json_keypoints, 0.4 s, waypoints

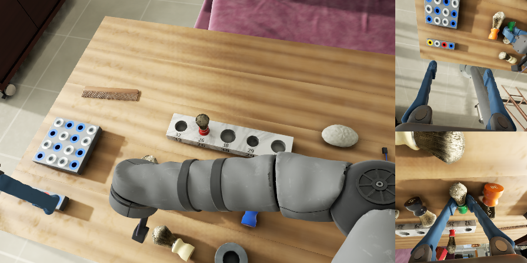R 546 -168 21, 30 -10 -95, 31 95 0, 25. L 518 81 223, 0 0 -100, -46 -89 0, 124. Camera 298 -256 718, 48 0 -88, -18 -98 -10
{"right": {"points": [509.5, -156.3, 134.6, 538.6, -189.5, 20.8, 552.6, -146.9, 20.8]}, "left": {"points": [517.9, 81.0, 342.8, 484.9, 16.9, 222.8, 551.0, 144.9, 222.8]}}

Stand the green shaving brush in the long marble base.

{"right": {"points": [509.3, -156.4, 171.8, 542.3, -177.7, 58.0, 548.6, -158.7, 58.0]}, "left": {"points": [517.8, 81.0, 342.8, 484.8, 16.9, 222.8, 550.9, 144.9, 222.8]}}
